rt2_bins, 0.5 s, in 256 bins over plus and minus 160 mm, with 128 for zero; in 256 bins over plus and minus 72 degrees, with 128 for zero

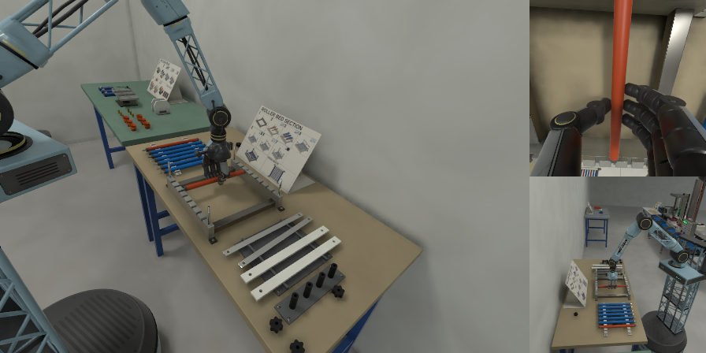R 617 -247 917, -1 0 -100, 36 93 0, 16, tips 0 -21 176, 30 17 178, 0 17 178, -30 18 178. Base. Camera -107 -816 1519, 76 37 -53, 49 -87 10

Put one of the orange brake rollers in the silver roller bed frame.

0 128 128 125 128 128 128 219 128 123 128 128 132 129 128 132 129 128 132 129 128 128 128
